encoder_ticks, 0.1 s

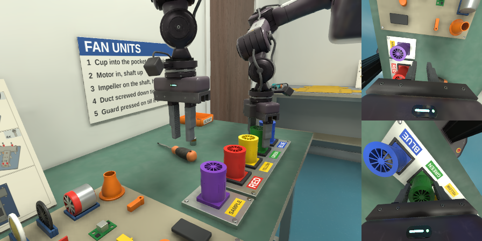R joints 77 11 -112 110 -71 -20 137, 286 -2 48, 0 0 -100, -78 63 0, 60. L joints 105 66 -124 123 -70 -5 54, 370 279 136, 0 0 -100, 100 0 0, 26. Torso joints 796. Base. Camera 115 636 281, 57 -78 -25, -81 -58 -4
2922,2175,775,3298,1239,1816,3601,60,3242,2798,639,3442,1256,1986,2662,26,796,0,0,2048

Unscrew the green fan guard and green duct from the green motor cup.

2906,2182,793,3295,1223,1806,3843,46,3242,2798,639,3442,1256,1986,2662,26,796,0,0,2048
